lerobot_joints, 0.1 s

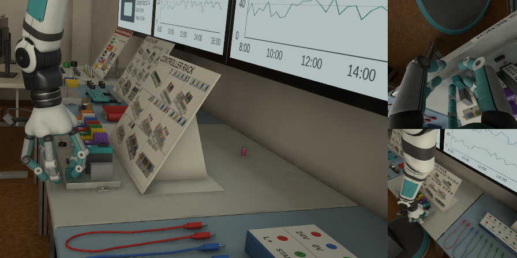R joints 71 86 120 -22 -30 -57, 177 -206 809, 19 1 -98, 98 8 19, 50, tips 0 -34 146, 31 -10 146, 20 26 146, -19 27 146, -31 -10 146. Torso joints 983. Base. Camera 124 -1185 1160, 32 92 -24, 95 -31 9
{"j1.pos": 71.5, "j2.pos": 85.5, "j3.pos": 119.5, "j4.pos": -21.6, "j5.pos": -29.7, "j6.pos": -56.9, "grip.pos": 32, "thumb_x.pos": 0.0, "thumb_y.pos": -33.6, "thumb_z.pos": 146.2, "index_x.pos": 30.9, "index_y.pos": -10.2, "index_z.pos": 146.4, "middle_x.pos": 19.7, "middle_y.pos": 26.5, "middle_z.pos": 146.1, "ring_x.pos": -19.5, "ring_y.pos": 26.6, "ring_z.pos": 146.2, "little_x.pos": -31.1, "little_y.pos": -10.3, "little_z.pos": 146.2, "t1.pos": 983.4, "forward.pos": 0.0, "left.pos": 0.0, "turn_left.pos": 0.0}

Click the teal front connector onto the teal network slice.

{"j1.pos": 70.9, "j2.pos": 85.8, "j3.pos": 119.3, "j4.pos": -21.4, "j5.pos": -29.9, "j6.pos": -56.5, "grip.pos": 30, "thumb_x.pos": 0.0, "thumb_y.pos": -31.7, "thumb_z.pos": 147.0, "index_x.pos": 29.0, "index_y.pos": -9.5, "index_z.pos": 146.8, "middle_x.pos": 18.4, "middle_y.pos": 25.1, "middle_z.pos": 146.9, "ring_x.pos": -18.7, "ring_y.pos": 25.2, "ring_z.pos": 147.1, "little_x.pos": -29.7, "little_y.pos": -9.7, "little_z.pos": 147.0, "t1.pos": 983.4, "forward.pos": 0.0, "left.pos": 0.0, "turn_left.pos": 0.0}
